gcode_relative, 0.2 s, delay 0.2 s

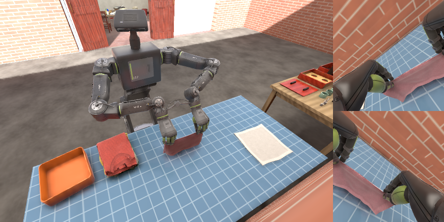R 559 -16 926, 14 0 -99, 99 -1 14, 0, tips 15 37 126, 21 50 126, 4 51 126, -12 47 121, -28 49 109. L 564 153 927, 13 0 -99, -99 0 -13, 0, tips 15 -39 126, 22 -53 126, 3 -51 126, -13 -47 121, -28 -49 109. Base. Camera 990 -262 1607, -66 33 -68, 44 90 0

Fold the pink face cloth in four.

T1 G91 G1 X3.2 Y-1.6 Z1.2 A0.1 B-0.2 C0.0 S0.2
T2 G91 G1 X4.3 Y-1.6 Z0.9 A0.0 B-0.5 C0.0 S0.0
